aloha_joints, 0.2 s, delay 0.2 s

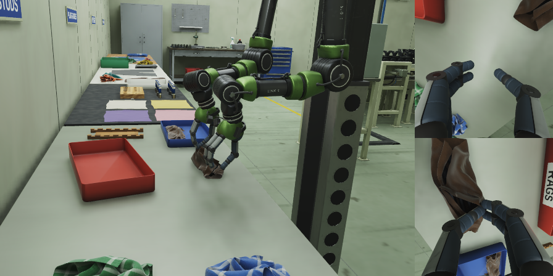R joints -33 4 82 14 -108 35, 409 -1 908, 24 0 -97, 97 0 24, 0, tips 0 -6 146, 12 4 147, -12 3 147. L joints 3 -12 101 9 -106 15, 395 226 917, 35 4 -94, -88 -32 -35, 36, tips 0 27 146, 12 -25 146, -12 -26 146. Torso joints 830. Base. Camera 668 1257 1316, -22 -93 -29, -98 21 4
[0.058, -0.216, 1.760, 0.158, -1.858, 0.266, 0.28, 0.000, 0.027, 0.146, 0.012, -0.025, 0.146, -0.012, -0.026, 0.146, -0.570, 0.076, 1.433, 0.252, -1.883, 0.604, 0.00, 0.000, -0.006, 0.146, 0.012, 0.004, 0.147, -0.012, 0.003, 0.147, 0.830, 0.000, 0.000, 0.000]

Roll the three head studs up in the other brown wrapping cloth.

[0.058, -0.216, 1.761, 0.158, -1.858, 0.266, 0.28, 0.000, 0.027, 0.145, 0.012, -0.026, 0.146, -0.012, -0.026, 0.146, -0.500, 0.241, 1.157, 0.248, -1.847, 0.515, 0.00, 0.000, 0.018, 0.132, 0.012, -0.015, 0.137, -0.012, -0.014, 0.138, 0.830, 0.000, 0.000, 0.000]
